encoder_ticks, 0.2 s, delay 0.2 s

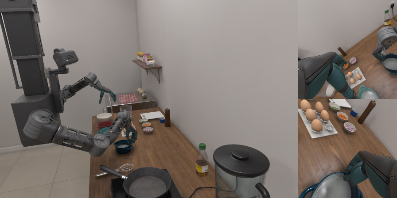R joints 56 0 -68 73 40 -83 36, 522 111 54, -28 -15 -95, 85 43 -31, 0, tips 15 40 124, 20 54 125, 4 54 124, -12 49 121. L joints 8 81 17 141 -104 89 -133, 396 318 327, 0 0 -100, -100 0 0, 96, tips 15 12 123, 21 -106 124, 4 -106 125, -13 -107 122. Torso joints 340. Base. Camera 388 -1318 827, 20 93 -30, 97 -22 -5
2686,2052,1278,2884,2501,1103,2459,0,15,40,124,20,54,125,4,54,124,-12,49,121,2143,2966,2247,3647,864,3062,535,96,15,12,123,21,-106,124,4,-106,125,-13,-107,122,340,0,0,2048

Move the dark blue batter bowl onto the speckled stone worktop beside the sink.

2735,2039,1315,2889,2550,1019,2446,0,19,73,106,19,34,116,5,46,120,-12,46,120,2143,2966,2246,3647,863,3061,535,96,15,12,123,21,-106,124,4,-106,125,-13,-107,122,340,0,0,2048
